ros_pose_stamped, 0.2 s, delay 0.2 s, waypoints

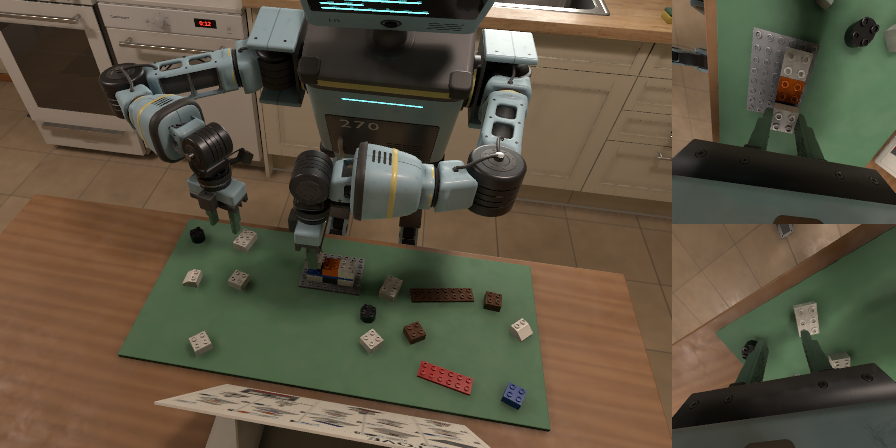R 390 -303 68, 0 0 -100, 27 96 0, 47. L 456 -91 81, 0 0 -100, 100 0 0, 31. Base. Camera 1080 52 843, -68 -11 -72, -17 99 1
right_pose: {position: {x: 0.3900, y: -0.3035, z: 0.0683}, orientation: {x: -0.138, y: -0.990, z: 0.000, w: 0.002}}
right_gripper: {position: 0.0465}
left_pose: {position: {x: 0.4560, y: -0.0910, z: 0.0814}, orientation: {x: -0.708, y: -0.707, z: -0.002, w: 0.001}}
left_gripper: {position: 0.0305}
base: {forward: 0.0000, left: 0.0000, turn_left: 0.000}

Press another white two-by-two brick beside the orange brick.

right_pose: {position: {x: 0.3905, y: -0.3028, z: 0.0679}, orientation: {x: -0.139, y: -0.990, z: 0.001, w: 0.003}}
left_pose: {position: {x: 0.4560, y: -0.0912, z: 0.0750}, orientation: {x: -0.708, y: -0.707, z: -0.001, w: 0.001}}
left_gripper: {position: 0.0155}
base: {forward: 0.0001, left: -0.0006, turn_left: 0.000}
